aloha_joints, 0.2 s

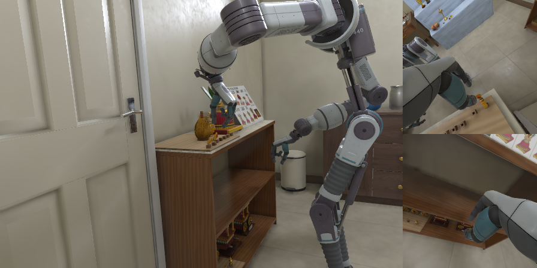R joints -17 37 -18 114 -11 -36 62, 358 -262 621, 11 16 -98, 98 -15 8, 15, tips 21 33 153, 23 82 155, 9 54 93. L joints 86 72 -90 124 90 -91 -129, 445 355 949, 31 0 -95, 95 -3 31, 16, tips 21 -33 153, 23 -83 155, 9 -54 93. Torso joints 534. Base. Camera -133 1552 1119, 48 -86 -16, -87 -48 -6
[1.504, 1.261, -1.572, 2.173, 1.567, -1.597, -2.256, 0.13, 0.021, -0.033, 0.153, 0.023, -0.083, 0.155, 0.009, -0.054, 0.093, -0.298, 0.653, -0.315, 1.997, -0.198, -0.631, 1.081, 0.13, 0.021, 0.033, 0.153, 0.023, 0.082, 0.155, 0.009, 0.054, 0.093, 0.534, 0.000, 0.000, 0.000]

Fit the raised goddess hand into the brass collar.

[1.500, 1.260, -1.572, 2.172, 1.561, -1.590, -2.257, 0.13, 0.021, -0.033, 0.153, 0.023, -0.083, 0.155, 0.009, -0.054, 0.093, -0.298, 0.653, -0.315, 1.997, -0.198, -0.631, 1.081, 0.13, 0.022, 0.034, 0.153, 0.023, 0.082, 0.154, 0.009, 0.054, 0.093, 0.534, 0.000, 0.000, 0.000]
